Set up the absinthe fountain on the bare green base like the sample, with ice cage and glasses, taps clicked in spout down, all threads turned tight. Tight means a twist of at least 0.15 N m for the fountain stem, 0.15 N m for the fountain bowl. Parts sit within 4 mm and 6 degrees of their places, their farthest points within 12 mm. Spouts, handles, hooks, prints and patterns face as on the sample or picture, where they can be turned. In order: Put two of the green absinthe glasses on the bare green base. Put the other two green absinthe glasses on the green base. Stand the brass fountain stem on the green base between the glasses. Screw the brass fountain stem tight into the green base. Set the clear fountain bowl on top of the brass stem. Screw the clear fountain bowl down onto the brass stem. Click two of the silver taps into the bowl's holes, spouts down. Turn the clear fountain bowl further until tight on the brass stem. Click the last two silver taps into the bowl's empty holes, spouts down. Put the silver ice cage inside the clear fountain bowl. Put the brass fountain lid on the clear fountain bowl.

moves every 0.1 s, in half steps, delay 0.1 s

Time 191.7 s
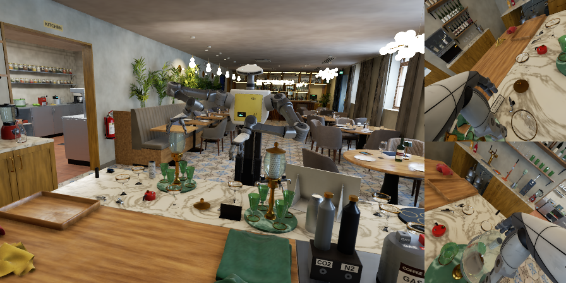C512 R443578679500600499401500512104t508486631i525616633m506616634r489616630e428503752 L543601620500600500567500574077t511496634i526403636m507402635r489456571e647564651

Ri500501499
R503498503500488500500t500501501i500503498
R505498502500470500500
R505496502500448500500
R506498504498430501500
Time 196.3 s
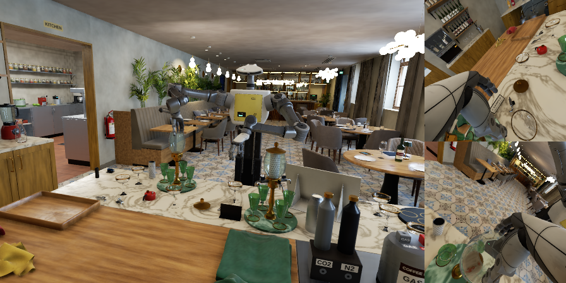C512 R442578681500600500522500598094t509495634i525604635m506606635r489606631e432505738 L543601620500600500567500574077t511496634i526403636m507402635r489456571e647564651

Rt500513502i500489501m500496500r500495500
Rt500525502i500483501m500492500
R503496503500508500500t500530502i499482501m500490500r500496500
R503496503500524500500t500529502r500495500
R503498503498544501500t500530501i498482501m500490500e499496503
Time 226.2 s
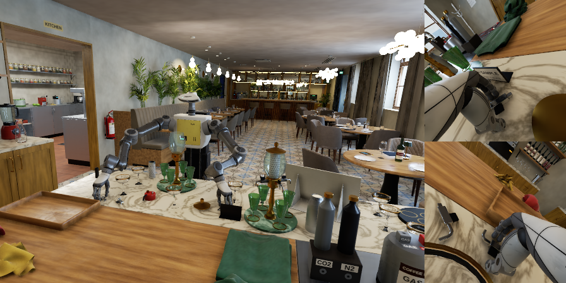C512 R336672616500600500466500406051t513517634i525585635m506584635r489543571e349595726 L523672593500600500443500582051t513483634i525415636m507416635r489456571e556616692

Rt500502500i500499500m500499500 Lt500498500i500502500m500501500
Rt501505500i500495500m500496500 Lt501495500i500505500m500505500
hold
Rt501504500i500495500m500496500 Lt501495500i500505500m500505500
Rt500503500i500496500m500496500 Lt501496500i500506500m500505500
Rt500503500i500496500m500496500 Lt501496500i500506500m500505500
Rt500503500i500496500m500496500 Lt501496500i500506500m500505500
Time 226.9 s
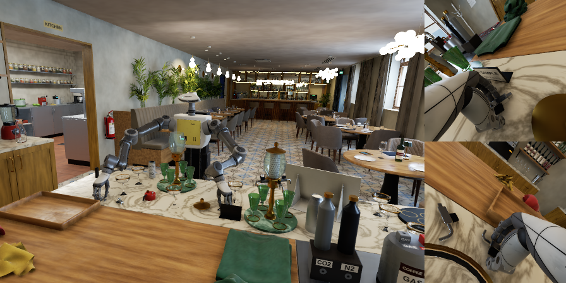C512 R336672616500600500466500406041t514522634i525579635m506580635r489543571e350595726 L523671593500600500443500582042t514478634i525420636m507421635r489456571e556616692

Rt500503500i500496500m500496500 Lt501496500i500506500m500505500
Rt500503500i500496500m500496500 Lt501496500i500506500m500505500
Rt500503500i500496500m500496500 Lt501496500i500507499m500505500
Rt500503500i500496500m500496500 Lt500501500i500507499m501500500
Rt500499500i500495500m500496500 Lt501491498m500503498r500500499
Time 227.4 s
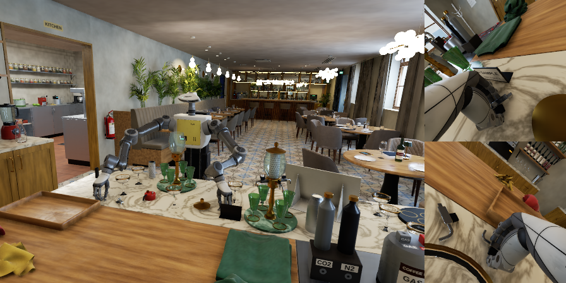C512 R336672616500600500466500406030t515526634i525573635m506573635r489543571e350595726 L523671593500600499443500582030t515474634i526428636m507428636r489456571e556616692

Rt500508498i500497499m500497499r500500499 Lt502481495i498509497m500508496r500500497
Rt502518495i499493498m500494497r500500497 Lt503472491i498512496m499511495
Rt503528492i499491497m500491496 Lt502474492m499511496r500500497
Rt502525493i499489497m500490496r500500497 Lt502474492i498513496r500500497
Rt502524493i499488496m500488496r500500497 Lt502475492r500500497
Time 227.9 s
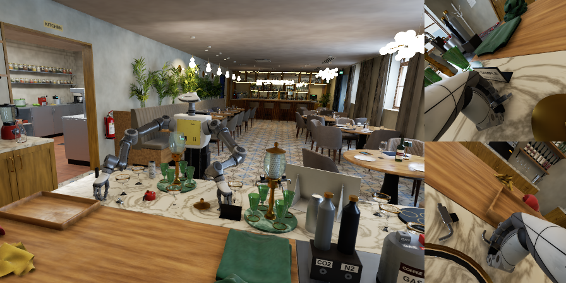C512 R336672616500600500466500406027t515528633i525571635m507572635r489543569e350595726 L523671593500600500443500582026t515472634i526430636m507429634r489456568e556616692

Rt502524493r500500497 Lt502475492r500500497
Rt502524493r500500497 Lt502475492r500499497
R500494506t502524493r500501497 L499496503t502475492r500499497
R500478506t502525493r500501497 L499486503t502475492r500499497
R500456506t502524493r500501497 L500472504t502475492r500499497
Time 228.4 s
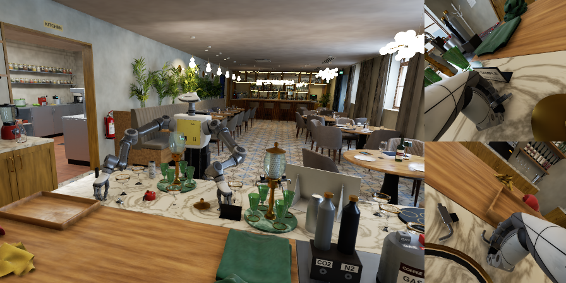C512 R336672616500600500466500406026t515528634i526571635m508571635r489544565e349595726 L523671593500600499443500582026t515472634i526430636m507429635r489456564e556616692

R502426506500498500500t502524493 L500454504500502500500t502475492
R502404506500496500500t502524492r500501498 L495440510500504500500t502475492r500499499
R506394510500494500500t502524492e481434505 L482438526500512500500t502475492r500499499
R515392516500494500500t503524492r500502499 L469442542500520500500t502475492
R531400529500492500500t503524492 L461448554500524500500t501475492e532478509
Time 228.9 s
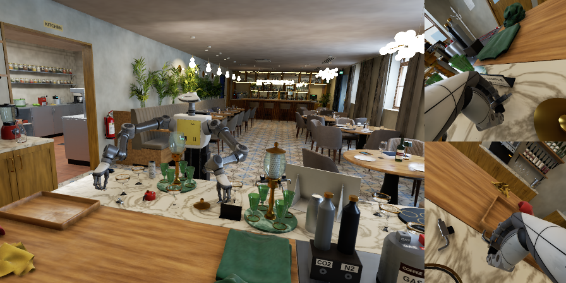C512 R336652617500600499468499405026t515529634i526571635m508571635r489545561e342582729 L522660596500600499446500584026t515472634i526430636m507429635r489454561e560612692

R548416541502490499500t503524493 L459452559503528501500t501475492
R566440554502488499500t503524493 L457454560503532501500t501475492
R581464563502488499500t503524493 L458456557502534499500t501475492
R585486568502490499500t503524493e478478526 L457456560502536499500t501475492
R587498569502490499500t503524492i498488497 L457454560501536502500t501475492
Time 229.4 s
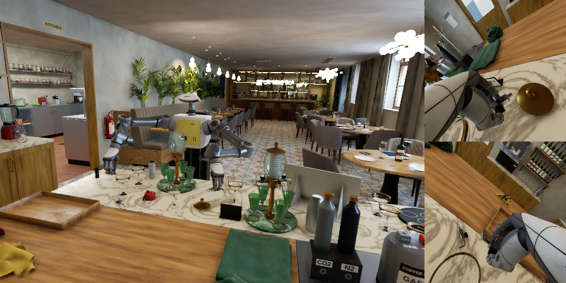C512 R351632628499600499477499403026t515529634i526571635m508571635r489547560e332569739 L511647611500600500471500596026t515472634i526430636m507429635r489454560e570606696

R588500571502488499500t503524492 L457456560501532502500t501475492
R587500569501490497500t503524492 L458456557503530501500t501475492
R584502566501492497500t503524493 L460460552503524501500t501475492
R580502561502492499500t503524493m499488495e500496500 L466466545502518499500t501475492
R563502551502494499500t503524493 L475474534500514500500t501475492
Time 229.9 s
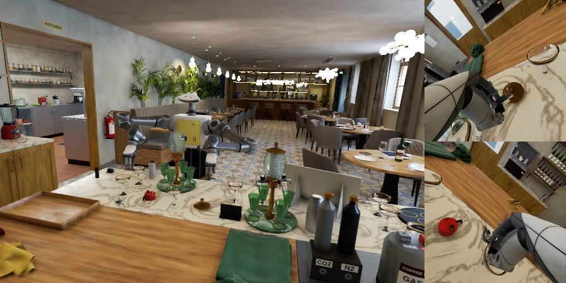C512 R372632644499600499485499401026t515529634i526571635m508572635r489547560e327566745 L501637625500600500498500600026t515472634i526430636m507429635r489454560e575601699

R544502536t503524492 L483480524501508502500t501475492
R523502519t503524492 L492490514t501475492
Rt503524492 Lt500475492
R501498502t503524492 Lt500475492
Rt503524492 Lt500475492
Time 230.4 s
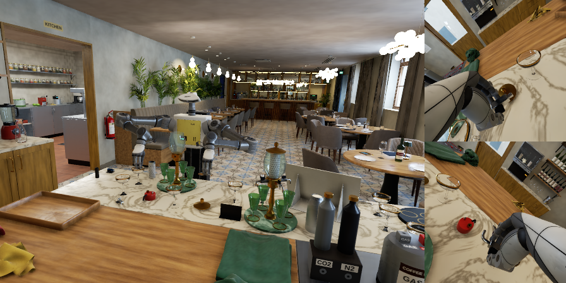C512 R385632653499600499488499401026t515529634i526571635m507572635r489547560e328566745 L496632631500600500506500600026t515472634i526430636m507429635r489454560e575599699

Rt503524493 L499496503t500475492
Lt500475492
Lt500475492
R499500503 L499498503t500475492
Lt500475492
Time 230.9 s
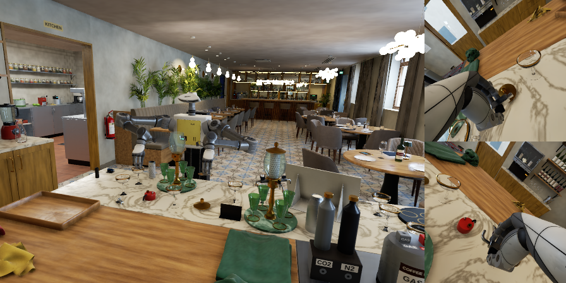C512 R385632653500600500488500401026t515529634i526571635m507571635r489547560e328566744 L496632631500600500506500600026t515472634i526430636m507429635r489454560e575599699

Lt500475492
Lt500475492
Lt500475492
R501494502 L499494503t500475492e497494497
R501482502e503484497 L499482503t499475492e497480497
R499466503e503468497 L499466503t499475492e497466497
R499452503e503458497 L500452504t499475492e497458497
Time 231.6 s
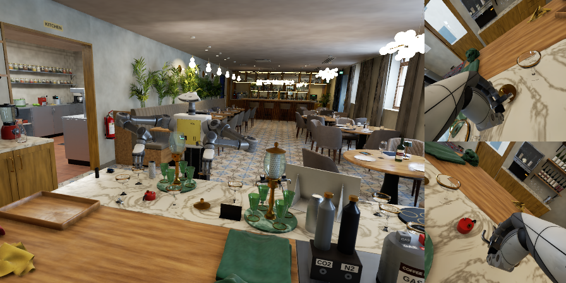C512 R385632653500600500488500401026t515529634i526571635m507571635r489547560e328564744 L496631631500600500506500600026t515472634i526430636m507429635r489454560e575597698

R499444503e503454497 L501442504t499475492e496454495
R499450503e503458497 L501450502t499475493e496460495
R499458503e503464497 L499460503t499475493e494466496
R499462503e503466497 L499462503t499475492e495466498
R499458503e503462497 L499456503t499475492e495460498
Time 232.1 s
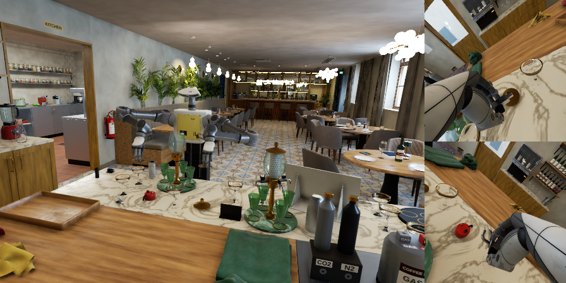C512 R385619653500600500488500401026t515529634i526571635m507571635r489547560e328552745 L496619631500600500506500600026t515472634i526430636m507429635r489454560e575585698

R500458504e503462497 L499456503t499475492e495460498
R500466504e502466495 L499466503t499475492e496464500
L501484502t499475492
R501496502 Lt499475492
L499500503t499475492
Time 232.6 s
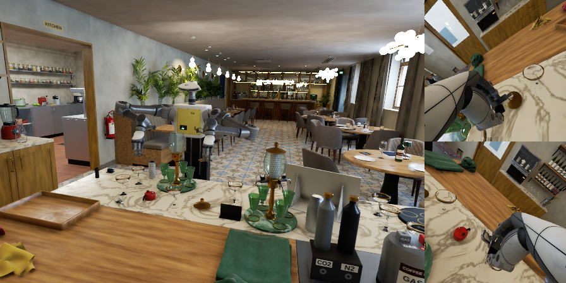C512 R385609653500600500488500401026t515529634i526571635m507571635r489547560e328543744 L496609631500600500506500600026t515472634i526430636m507429635r489454560e576575699

Lt499475492
Lt498475492
Lt498475492m500511497
Lt498475492 B493503500
Lt498475492 B481509500
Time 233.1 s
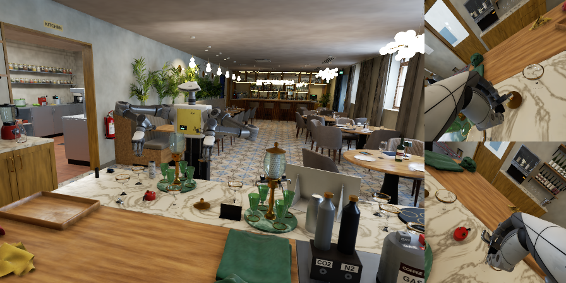C512 R385610653500600500488500401026t515529634i526571635m507571635r489547560e328543744 L496610631500600500506500600026t515472634i526430636m507429635r489454560e576576699

Lt498475492 B470513500
Lt498475492 B467514500
Lt498475492 B473512500
Lt498475492
Lt498475492
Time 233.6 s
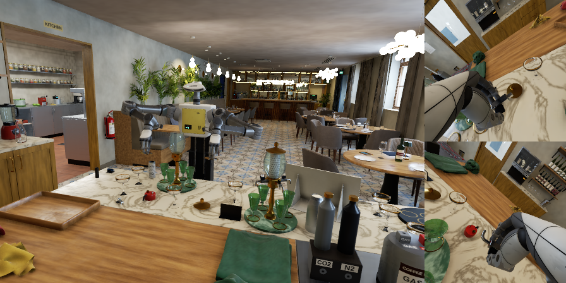C512 R396608666499600499488499401026t515529634i526571635m507571635r489547560e337543756 L507608644499600500506500600026t515472634i526430636m507429635r489454560e586576710

Lt498475492
Lt498475492
Lt498475492
Lt498475492m499511495
Lt498475492
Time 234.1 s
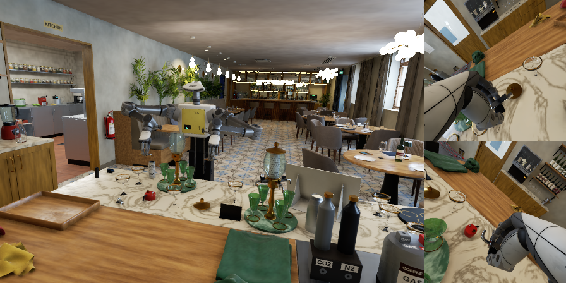C512 R394610664500600500488500401026t515529634i526571635m507571635r489547560e338543756 L505610642500600501506499600026t515472634i526430636m507429635r489454560e585576710

Lt498475492
R494504496 Lt498475492
Lt498475492
R501494504 L498496507t498475492
R510482505504506494500 L500496522503496503500t498475492
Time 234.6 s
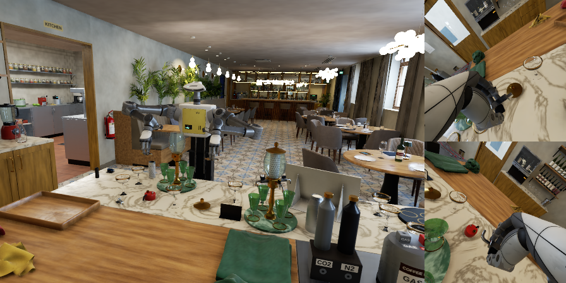C512 R395610664500600500488500401026t515529634i526571635m507571635r489547560e338543756 L506610642500600501506499600026t515472634i526430636m507430635r489454560e585576710

R517470500509514486500 L499500537509492507500t497475492
R521458494516524474500 L494502556520486514500t497475492
R527452492521532466500 L488504569529480519500t497475492
R529454491525536460500 L481506576535474525500t497475492
R529458493526538457500 L474506577541470527500t497475492
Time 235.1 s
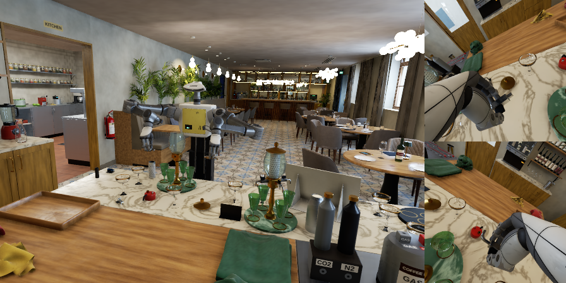C512 R399603664515599508476511404026t515529634i526571635m507571635r489547560e341539753 L504610652492599511498489599026t515472634i526430636m507430635r489454560e588577712

R532466494526538457500 L470506572543470528500t497475492
R532474494526540457500 L465506565546468529500t497475492
R534482493528540457500t506524492e518506480 L463506560546468529500t497475492
R536492494528538457500 L459506555544470530500t497475492
R536502494526538457500 L456506552544470530500t497475492
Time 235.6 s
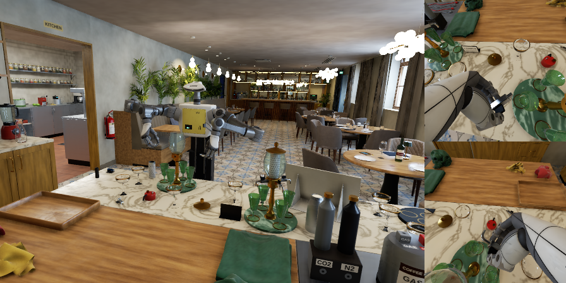C512 R411593661561577518455552428026t515529634i526571635m507571635r489547560e345539749 L495612673456580542478446581026t515472634i526430636m507430635r489454560e588582714

R535514497527538459500 L453506551544468530500t497475492
R529524497526540457500 L451508549543468528500t497475492
R523538499526540457500 L448508553543470528500t497475492
R515548505526538457500 L446508553544470530500t497475492
R507556508526538457500 L443508557544468530500t497475492
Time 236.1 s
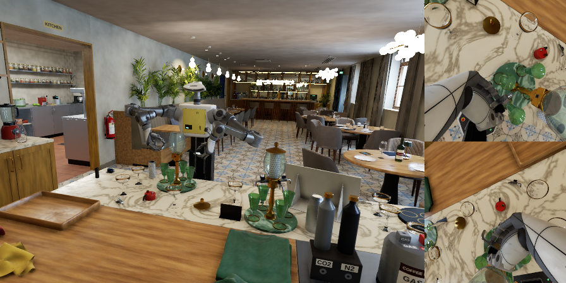C512 R422597658591542504462584462026t515529634i526571635m507572635r489547560e345549747 L481613687425544550479413545026t515472634i526430636m507430635r489454560e587593719

R504562509526540457500 L435510560541468529500t496475492
R508564510526540457500e486562520 L429510560539470528500t496475492
R524558512523536461500t506524493m498487495 L425512544533476524500t496475492
R542550514520530469500t506524493 L427512527524484517500t496475492
R548534513512516482500t506524493 L440510511513492510500t496475492
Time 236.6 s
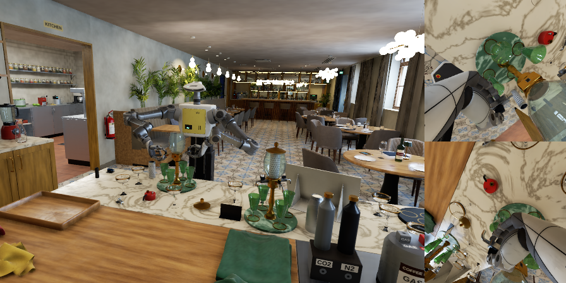C512 R426612659597506475492599494026t515529634i526571635m507572635r489547560e341565753 L462615701407506535496400506026t515472634i526430636m507430635r489454560e582611728

R540514510504504494500t506524492m500488495 L457508500t496475492
R524502506t506524492 L478504498500498500500t496475492
Rt506524492 Lt496475492
Rt506524493 Lt496475492
R500496504 Lt496475492
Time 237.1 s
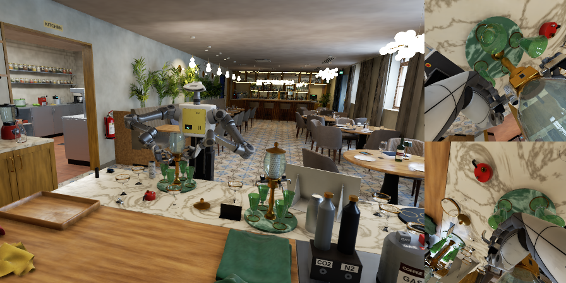C512 R434617660595500468500600500026t515529634i526571635m507571635r489547560e342569752 L452617701405500532500400500026t515472634i526430636m507430635r489454560e575617726

Lt496475492
Lt496475492
Lt496475492
Lt496475492
Lt496475492
Lt495475492
Lt495475492
L501498504t495475492
Lt495475492
L501498502t495475492
Lt495475492
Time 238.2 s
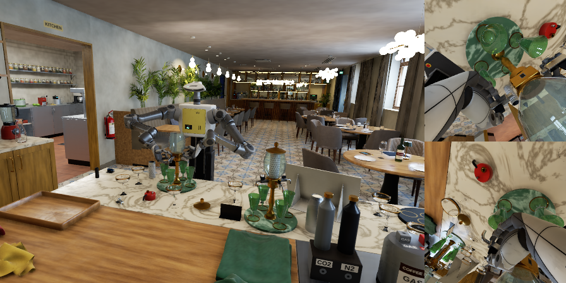C512 R434617660595500468500600500026t515529634i526571635m507571635r489547560e342569752 L452617702405500532500400500026t515472634i526430636m507430635r489454560e575617727

Lt495475492
R500498504499502498500 L500500500499500498500t495475492
R501500508 L500498496499502496500t495475492
R502500510502502499500 L500498494496502495500t495475492
R502498510502502499500 L499498492496502495500t495475492
R503498507 L500498494496502495500t495475491
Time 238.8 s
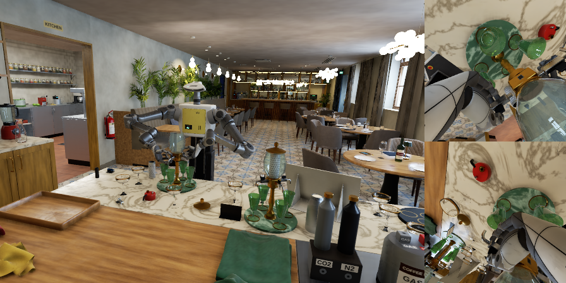C512 R434617661594500467501600501026t515529634i526571635m507571635r489547560e342569752 L452617700406503533497400502026t515472634i526430636m507430635r489454560e574616725

R502500506502502499500 L501498497t495475491
L500500500499500498500t495475492
R500498504 Lt495475492
Lt494475492
Lt494475492m500510496
Lt494475492
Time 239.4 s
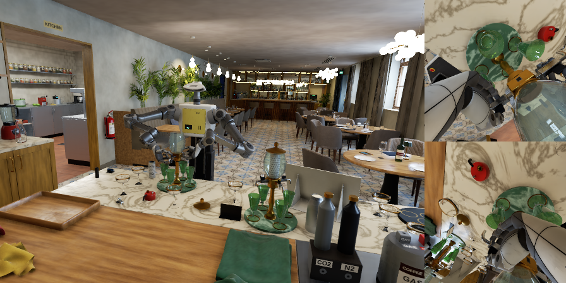C512 R435617662594499466501600502026t515529634i526571635m507571635r489547560e341568753 L452617699406506533495400503026t515472634i526430635m507430635r489454560e574615723

L501498504t494475492
Lt494475492
Lt494475492
R501496504497498499500 L499496503t494475492
Lt494475492
R502498506500498500500 L498496501t494475492
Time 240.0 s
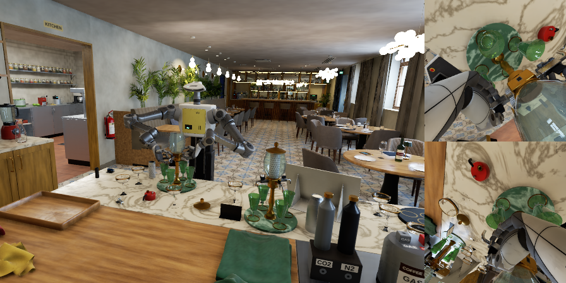C512 R435617662594499467501600501026t515529634i526571635m507571635r489547560e341569753 L452617699406506533495400503026t515472634i526430635m507429635r489454560e574615723

R501498508 L499498498t494475492
R501498508 L499498498t494475492
R501498508 L499498496t494475492
R504498509 L497498497t494475492
R503498507 L497498497t494475492
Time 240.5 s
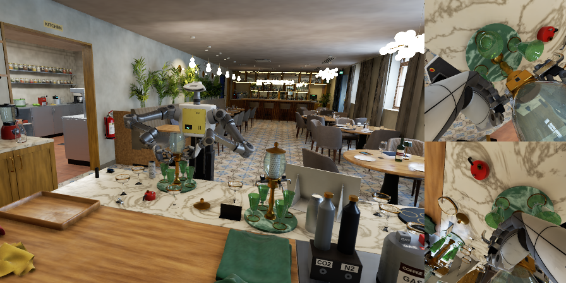C512 R435617663595499467501600501026t515529634i526571635m507571635r489547560e341569753 L452617698406506533495400503026t515472634i526430636m507429635r489454560e573614723

R502498506 Lt494475492
L500496500498498501500t494475492
Lt494475492
L501498502t494475492
Lt494475492
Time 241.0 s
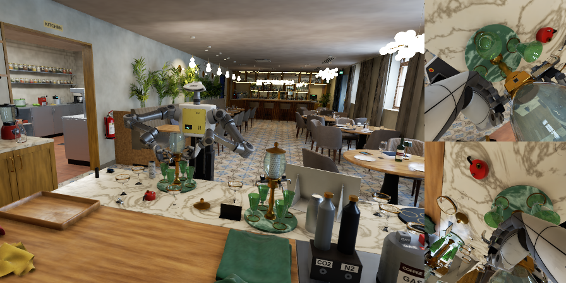C512 R435617664595499467501600501026t515529634i526571635m507571635r489547560e341569753 L451617697406506533495400503026t515472634i526429636m507429635r489454560e573615722

Lt494475492
R500498504t507536486i497481493m499482492 L500498500t496464485i498519493m499516493r500500501
R501498508t508544480i497476491m499478490 L499498496t499456480i497524491m499521491
R503498512t509546478i496474490m499476489 L498496494t499454479i496525491m498522490
R505498513t508546478 L497496493t499455479i496525490m498522490
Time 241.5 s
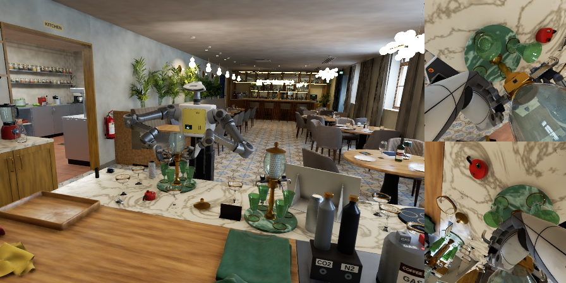C512 R436617665595499467501600501025t515529634i526571635m506571635r489547560e340568754 L451617697406505533495400503025t515471633i527430636m508429635r489454561e573614722

R505498513t508546478 L497496493t499455479r500500499
R504496511t508546478i498474490 L498498494t499455479i497526490
R506496515t508546478 L498498490t499455478
R507498519t508546478 L497496486t499454478
R508500520t508545478m499475488 L496496484t506454478m498522489
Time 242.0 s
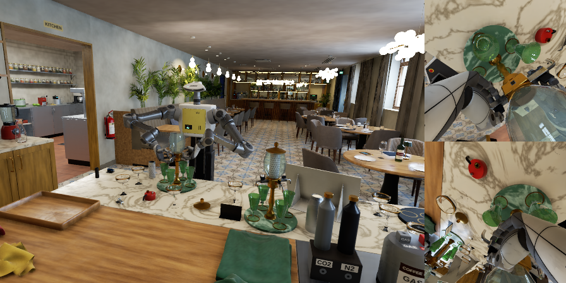C512 R436617666594499467501600500025t515530634i525571635m507571635r489547560e340568754 L451617696406505534495400503025t515472634i527430636m507430635r489454560e572614721

R511500522t506546477i497475490m499476488 L495496481t506454478
R511500522t506546477 L495496483t506454478
R511500522t506545477 Lt506453478
Rt506545477 Lt506453478
Rt506545478m496476489 Lt506453478
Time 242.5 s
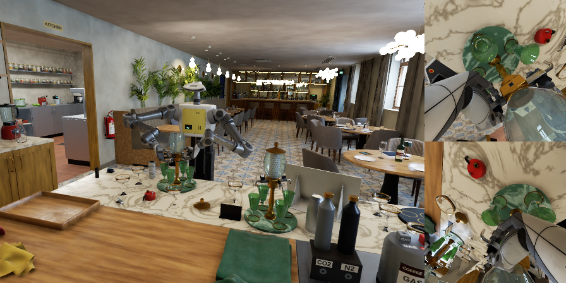C512 R436617667594499466501600500025t515530634i526572636m510572635r489547560e339567755 L450617694406506534495400503025t515472634i526431636m504430635r489454560e571614720

Rt506545478 Lt506453478
Rt506545478 Lt506453478
Rt506545477 Lt506453478
R510500515t505539483i497478492m496479491 L496496491t505459483i496521492m502519492
R508500510t503532488i497481494m496482493 L499496496t504466488i497518494m502515494
R507500506t503528490i498484495m497484494 L500496500t503470490i498515495m502513495
R503500503t502525492i498485496m498486495 L501496504t503474492i498514496m501512496
R503498501t502523493i498486496m499487495 L502496506t502476493i498513496m500511496
Rt502522494i498488497m499488496 Lt502478494i498513496m500511496
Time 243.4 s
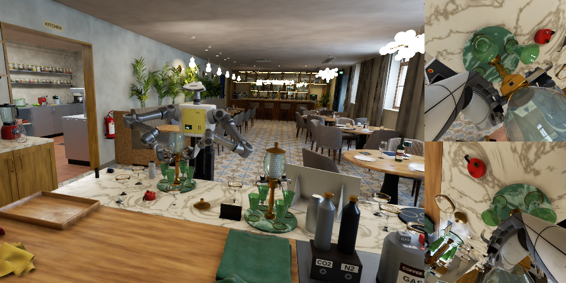C512 R436617667594499467501600501026t515529634i526571636m507572635r489547560e339568755 L450617695406506533495400503026t515472634i526430636m506430635r489454560e571614721

Rt502521494m500489496 Lt502480494i498513496m500511496
Rt502520494i499489497m499490496 Lt502480495i498512496m500510496
Rt502520494 Lt502481495
R501498504t501510498i499495499m499495499 Lt501490498i499506498m500505498
Rt500500501i499500500m501500500 Lt500500499i500500501m500501500
Rt500499500i500501500 Lt500501500i500499500m500499500
Rm500501500
Rt500500499i500501500 L501498504t500501500i500500499
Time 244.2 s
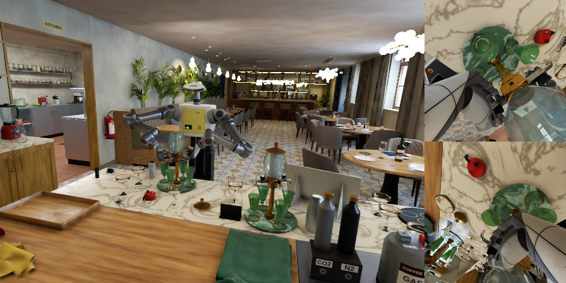C512 R436617666595499467501600501030t515527635i526573636m508573636r489547560e340568754 L450617695406506533495400503030t515474634i526427636m506428636r489454560e572614721

Rt500499500i500501500m499501500 Lt500501500i500499500m500500499
Rt499496500i500505500m500505500 Lt499504500i500496500m500495500r500500501
Rt499493499i500507499m500508499r500498505 Lt499506500i500491499m500491499r500502505
Rt499495500m500506500r500497507 Lt499504500i500494499m500493500r500501506
Rt500498500i500503500m500502500r500497507 Lt500501500m500497500r500501506
Rr500499506 Lr500501506
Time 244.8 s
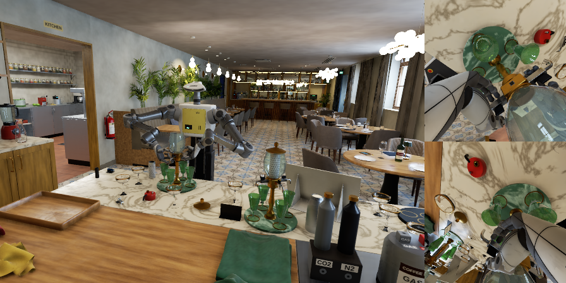C512 R436617667595499467501600501041t514522634i526578635m507579635r489545563e340568754 L451617695406505533495400504041t514478634i526421635m506421635r489455563e572614721

Rt500501500 Lr500501505
R500498500i500499500r500500503 L501498504r500501504
R499498496 L503498507
R499498496 L502498510
R499498498 L501498508
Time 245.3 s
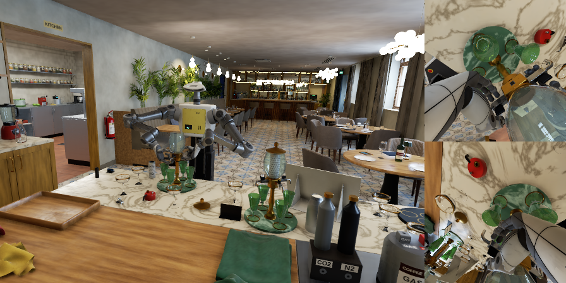C512 R436617666595499467501600501042t514521634i526580636m507580636r489543571e340568754 L451617695406505533495400504042t514478634i526420635m506420635r489456571e572614721

L500498506
R498498501
hold
hold
R501498504
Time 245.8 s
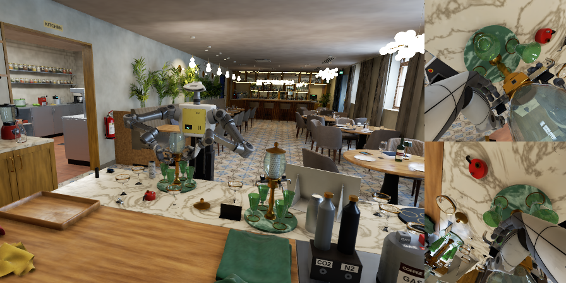C512 R436617665595499467501600501042t514521634i526580636m507580636r489543571e340569754 L451617696406505533495400504042t514478634i526420635m506420635r489456571e572614722

R491498506t500497500i500503500m500503500 L509498501
R471498509t499494500i500507500m500507500 L523498498
R447498512497496503500t499491500i500510500m500510500 L538496492495506498500
R422496514489488511500i500507500e477496528 L549494483485514495500
R406496513481476523500 L545492474474524493500
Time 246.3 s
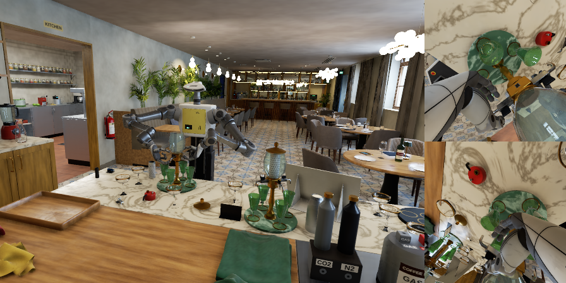C512 R427617667595500470499600499056t513515634i526588636m507588636r489543571e337569757 L457617695407508535494400507042t514478634i526420635m506420635r489456571e576612723

R402494513476466531500 L533492470464534490500
R406494511471460535500 L522492468457540489500
R411492509468458538500 L515492468454540488500
R419492508468456538500 L511492472454540488500
R424490508468456538500 L510492477454540488500
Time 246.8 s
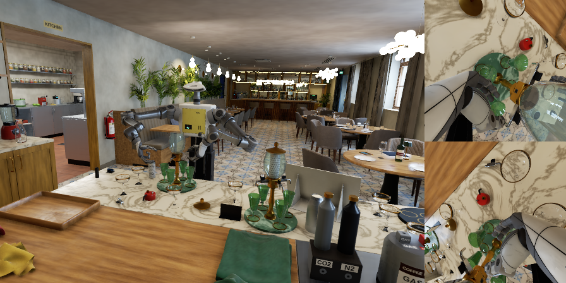C512 R402617671596527499474592469061t512512634i526589636m507590636r489543571e332564764 L465616686424533557494411544042t514478634i526420635m506420635r489456571e578601715

R429490511466458539500 L510492477454540488500
R433492509466458539500e493474509 L508492477456540487500
R435492510468458538500 L506492478456540487500
R435492510469458540500 L507494480454540488500
R436494512469458540500 L506498483454540488500
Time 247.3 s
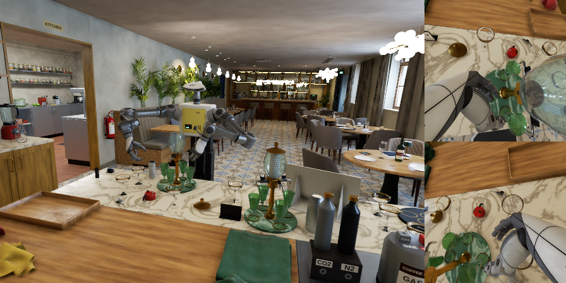C512 R382617674575562521465564432061t512512634i526589636m507590636r489543571e329558767 L469616680454566560510437577042t514478634i526420635m506420635r489456571e574592708

R439492513468458538500 L506498483454540488500
R435494515468458538500 L508498482454542488500
R433496516468458538500 L509500484455540490500
R431502516467458537500 L511504483455540490500
R427510518467458537500 L511508483454540488500
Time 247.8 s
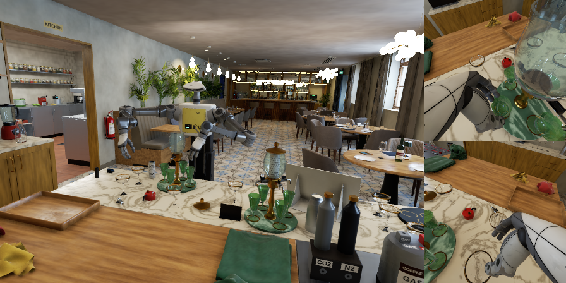C512 R361617677537591520481528406061t512512634i526589636m507590636r489543571e325554776 L472617673482591538538471588042t514478634i526420635m506420635r489456571e573588705

R431528516469460536500e483506539 L510510481457538489500
R442552516473462534500 L512512480460538490500
R462560513477470528500 L512514482467532492500
R486554508484480519500 L511514485476522492500
R500536504491488510500 L510510492485512495500
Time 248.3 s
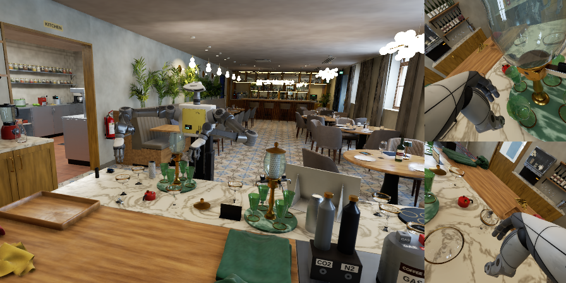C512 R345629680503600503510502401061t512512634i526589636m507590636r489543571e320557788 L475621666500600505565497576042t514478634i526420635m506420635r489456571e576588707

L506504498494506500500
R503500501498500501500 L503500501
hold
hold
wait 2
R503498501
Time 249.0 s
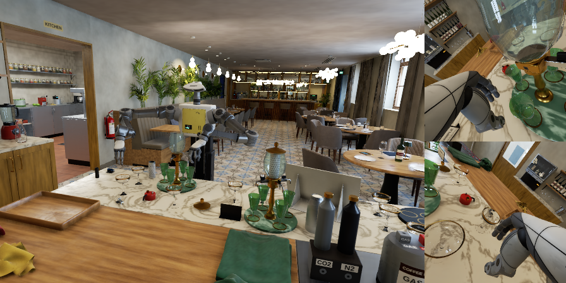C512 R345632680500600500514500401061t512512634i526589636m507590636r489543571e320561789 L476622665500600500568500574042t514478634i526420635m506420635r489456571e578588708

hold
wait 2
B503500500
B513500500
B524501500
B530501500
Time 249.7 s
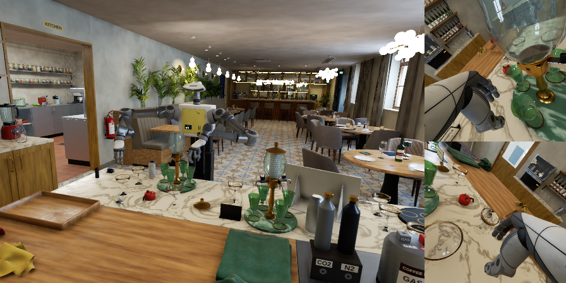C512 R344631677500600499514499401061t512512634i526589636m507590636r489543571e320561786 L475621663500600500568500574042t514478634i526420635m506420635r489456571e577588706

B528500501
B519500501
B507500502
B500500511
B498500525
